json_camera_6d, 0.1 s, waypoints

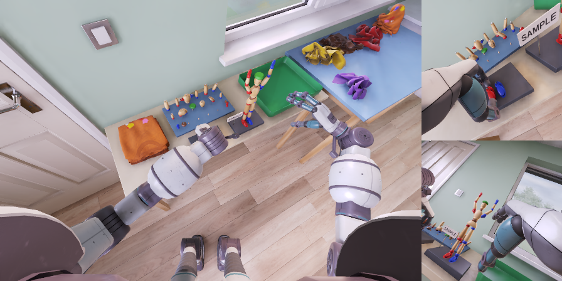R 357 -124 753, -66 -26 71, -38 -70 -60, 119, tips 21 -14 152, 30 130 154, 6 130 154. L -25 12 862, -1 50 87, 44 78 -44, 22, tips 25 -29 133, 25 -87 135, 9 -55 81. Base. Camera 1505, 0 -47 -88
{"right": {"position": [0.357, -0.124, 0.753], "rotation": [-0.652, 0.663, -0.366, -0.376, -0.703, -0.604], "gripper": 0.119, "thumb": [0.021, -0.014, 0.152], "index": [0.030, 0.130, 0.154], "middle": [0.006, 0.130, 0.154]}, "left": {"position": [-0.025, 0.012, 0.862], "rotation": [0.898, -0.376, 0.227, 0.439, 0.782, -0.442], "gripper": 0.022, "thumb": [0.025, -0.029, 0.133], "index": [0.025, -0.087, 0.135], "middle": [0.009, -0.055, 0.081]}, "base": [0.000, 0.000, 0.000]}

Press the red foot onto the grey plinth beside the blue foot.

{"right": {"position": [0.357, -0.125, 0.753], "rotation": [-0.654, 0.661, -0.366, -0.376, -0.705, -0.602], "gripper": 0.119, "thumb": [0.021, -0.014, 0.152], "index": [0.030, 0.130, 0.154], "middle": [0.006, 0.130, 0.155]}, "left": {"position": [-0.025, 0.014, 0.864], "rotation": [0.899, -0.376, 0.226, 0.438, 0.783, -0.442], "gripper": 0.007, "thumb": [0.024, -0.031, 0.132], "index": [0.025, -0.085, 0.134], "middle": [0.009, -0.054, 0.081]}, "base": [0.000, 0.000, -0.001]}
